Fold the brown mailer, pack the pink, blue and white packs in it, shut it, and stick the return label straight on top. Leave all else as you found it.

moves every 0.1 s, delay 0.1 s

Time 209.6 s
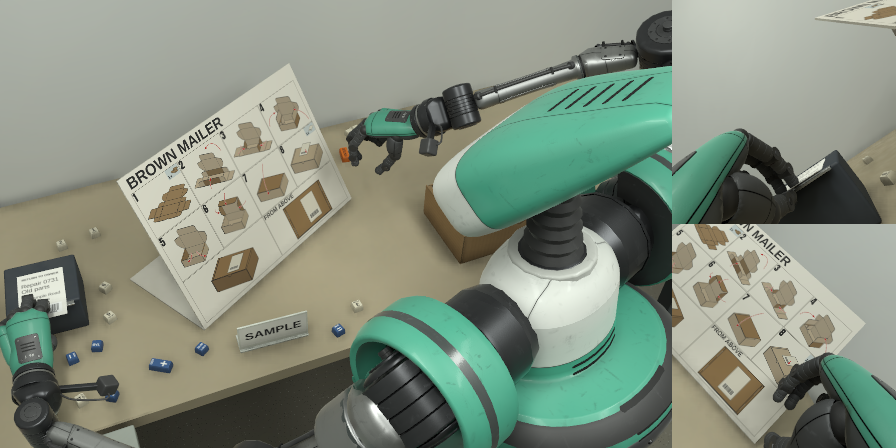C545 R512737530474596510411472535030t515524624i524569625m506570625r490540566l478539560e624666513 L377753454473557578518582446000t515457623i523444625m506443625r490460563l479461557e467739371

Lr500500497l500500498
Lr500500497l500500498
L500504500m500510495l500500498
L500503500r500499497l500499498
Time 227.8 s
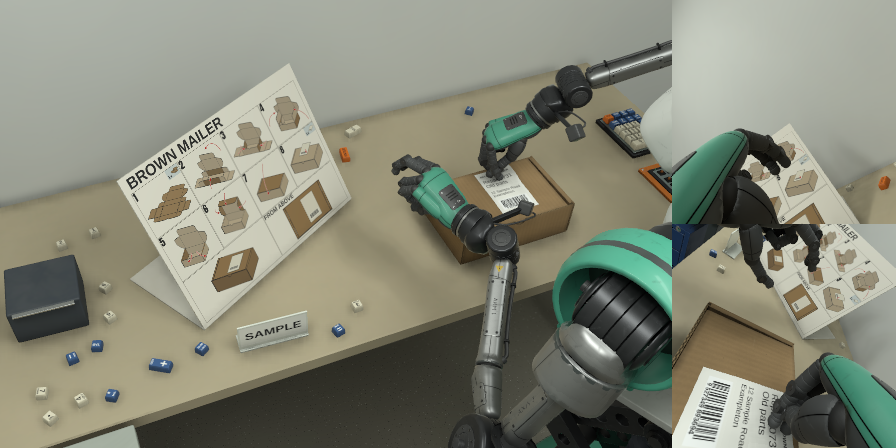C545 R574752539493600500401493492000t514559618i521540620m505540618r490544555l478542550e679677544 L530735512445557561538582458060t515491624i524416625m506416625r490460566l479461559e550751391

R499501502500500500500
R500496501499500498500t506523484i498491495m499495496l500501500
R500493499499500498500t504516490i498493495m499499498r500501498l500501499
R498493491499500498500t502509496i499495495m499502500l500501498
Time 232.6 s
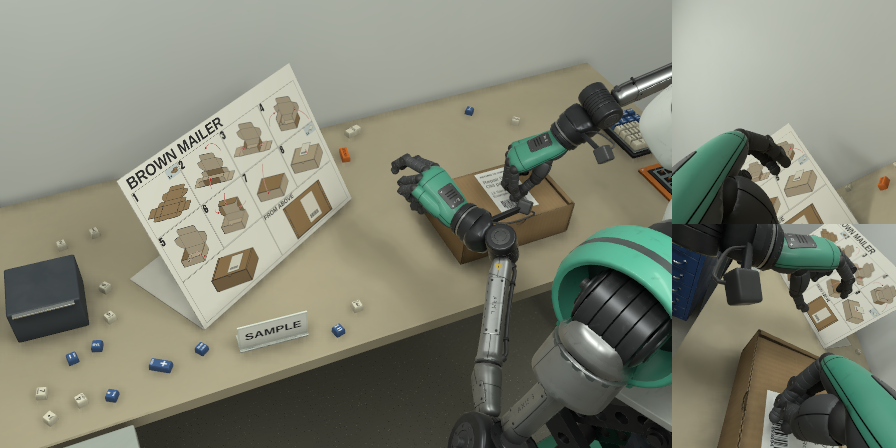C545 R582750520496600499400496492000t515560618i521545622m505541617r490543557l479541552e686679542 L530735512445557561539582458060t515491624i524416625m506416625r490460566l479461559e550750391

Ri496484492m499493497r500501499
Rt504521485i497486492m499494497r500501498l500500499
R500499501t503514491i498490493m499498498l500501498
Rt501507497i500493495m499502500r499501498
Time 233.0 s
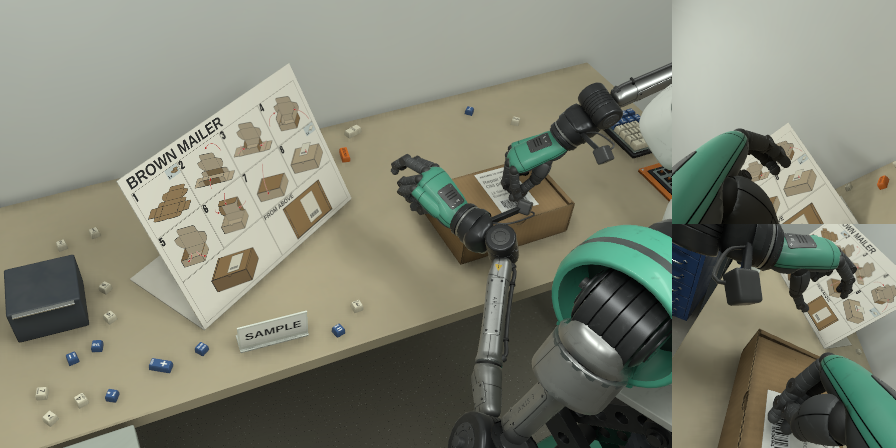C545 R582750520497600499400497492000t515561617i522545623m505541618r490543556l478542551e686679542 L530735512445557561539582458060t515491624i524416625m506416625r490460566l479461559e550751391

Rt500500502i502497497m498506502r499501498l500501498
Rt497492505i502502499m498510504r500501498
Rt498483506i502506501m499511505l500500499
R504494504500503501500t498482505m500510504r500501500l500500501
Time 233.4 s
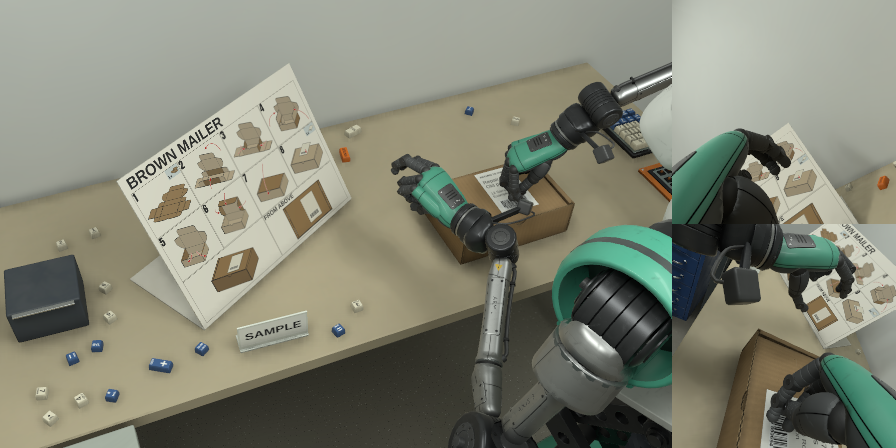C545 R582750520496600499400496492000t515560620i525546620m504547619r490544554l478543549e686679542 L530735512445557561539582458060t515491624i524416625m506416625r490460566l479461559e550751391

R513482515500511503500t497472506i503513502m501519504r500499503l501498502
R523473525500515504500t497461508i503532503m499531504r500496508l501498506
R531472531501514504500t497458507i504534502m498533502r500497508l501497509
R534475533501510503500t499471501i501524500m501521500
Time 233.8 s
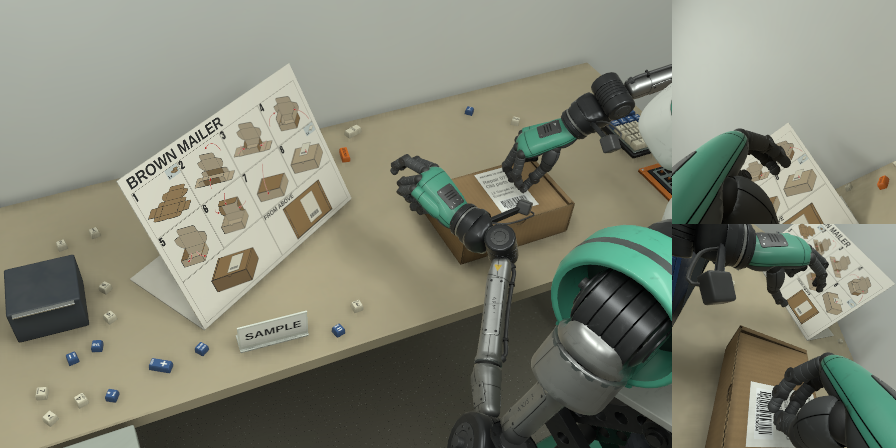C545 R588742527492600500401492507027t513529627i528569623m504573624r490541559l478541553e701681536 L530735512445557561539582458060t515491624i524416625m506416625r490460566l479461559e550750391

R536477535500507502500t500485499i498510500m502509500r500500503
R537478537500506501500t501494499i496503501m502502501r500500502
R538478537501506501500t501498499m501499501r500500502l501500501e529518471
R531482530501505501500t501500499i498500501r500500502e520516478
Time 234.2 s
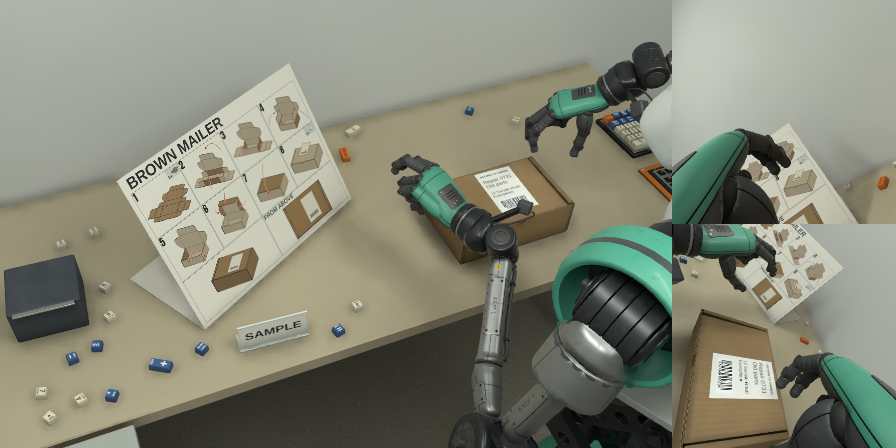C545 R603732542489599502402489518062t513509626i526585624m505587624r490541564l478539559e717687524 L530735512445557561538582458060t515491624i524416625m506416625r490460566l479461559e550751391

R516490516t501500499
R504497505t501500499r500500501
Rm501499500
Rt501500499i499499501
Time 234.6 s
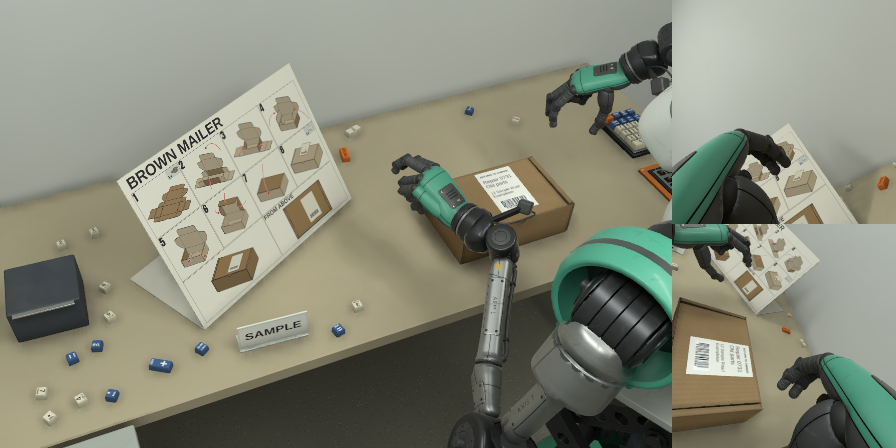C545 R609729548488599503403487522061t514509625i525585624m505586625r490540565l479539559e719690521 L530735512445557561538582458060t515491624i524416625m506416625r490460566l479461559e550751391

hold
hold
hold
hold
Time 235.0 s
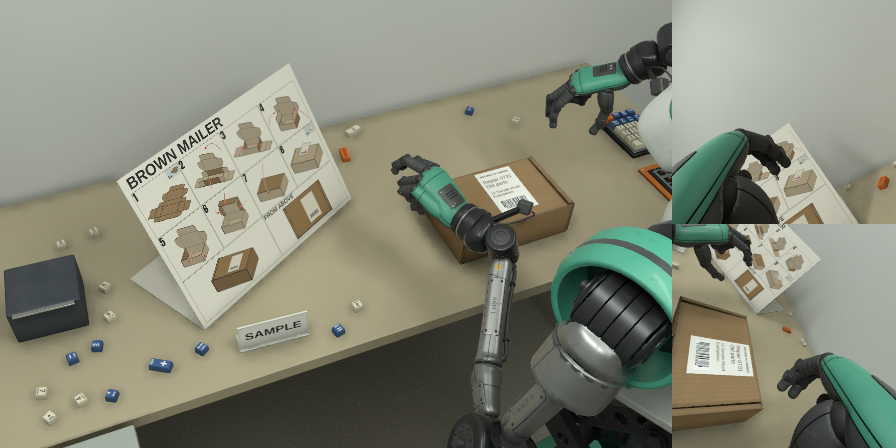C545 R609729548488599503403488522060t515509624i524584625m506585625r490540566l479539559e719690521 L530735512445557561538582458060t515491624i524416625m506416625r490460566l479461559e550751391

hold
hold
hold
hold
